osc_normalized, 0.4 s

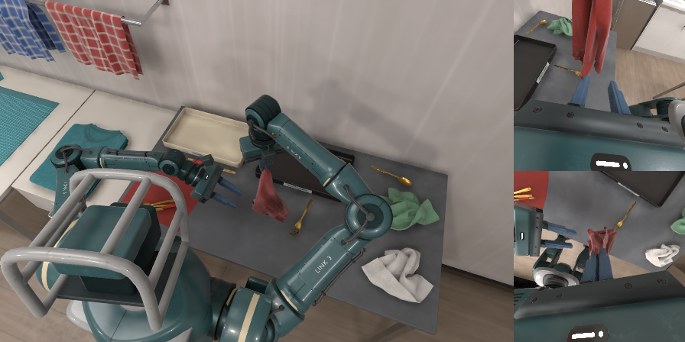R 419 -116 376, 1 0 -100, 61 -80 1, 3. L 370 -40 244, 0 -87 -50, -100 0 0, 34. Base. Camera -62 -287 1122, 52 21 -83, 34 -94 -3

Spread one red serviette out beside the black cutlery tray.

[0.000, 0.000, 0.000, 0.000, 0.000, 0.285, 1.00, 0.015, 0.029, -0.016, 0.000, 0.000, 0.000, 0.37, 0.000, 0.000, 0.000]
